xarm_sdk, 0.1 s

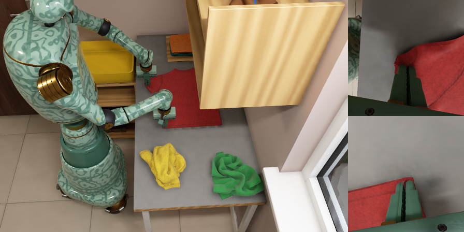R 461 -130 814, 0 0 -100, -99 13 0, 2. L 414 186 814, 1 0 -100, 99 -13 1, 2. Base. Camera 319 -1159 2193, 11 61 -78, 98 -18 0
right.set_servo_cartesian([461.5, -129.5, 814.3, -179.9, 0.0, -97.4])
right.set_gripper_position(19)
left.set_servo_cartesian([414.1, 185.9, 814.4, 179.7, -0.2, 82.3])
left.set_gripper_position(17)
base.move(0.0, 0.0, 0.0)

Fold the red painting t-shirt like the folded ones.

right.set_servo_cartesian([460.7, -130.4, 809.9, -180.2, 0.0, -97.5])
right.set_gripper_position(40)
left.set_servo_cartesian([413.8, 186.9, 810.9, 179.9, -0.4, 82.3])
left.set_gripper_position(30)
